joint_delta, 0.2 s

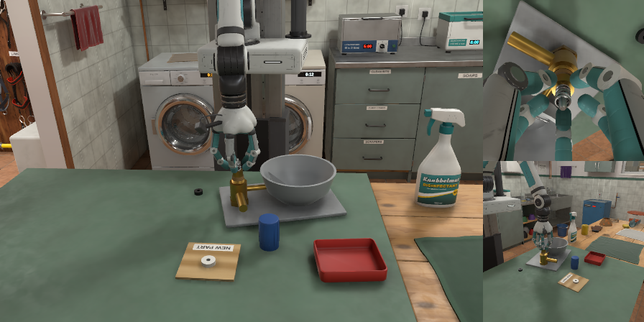R joints -12 36 116 1 28 -167, 518 95 127, 0 0 -100, -100 4 0, 33, tips 0 -25 147, 24 -8 147, 14 20 147, -14 20 146, -23 -8 147. Torso joints 844. Base. Camera 1451 334 568, -89 -22 -41, -22 98 -4

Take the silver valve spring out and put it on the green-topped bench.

R500500500500500500486t500509500i492503500m495493500r504494500l508503500
